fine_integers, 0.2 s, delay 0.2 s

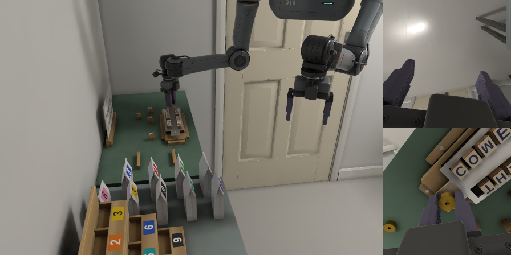R 107 -591 61, 0 0 -100, 99 -17 0, 25. L 565 29 291, 0 0 -100, 0 -100 0, 94. Base. Camera 1543 -15 773, -83 -27 -48, -30 95 -2
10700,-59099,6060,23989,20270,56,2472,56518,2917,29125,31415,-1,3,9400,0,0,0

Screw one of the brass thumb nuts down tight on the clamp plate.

10716,-59158,5896,23996,20261,46,3972,56501,2923,29120,31416,-1,1,9400,9,10,0
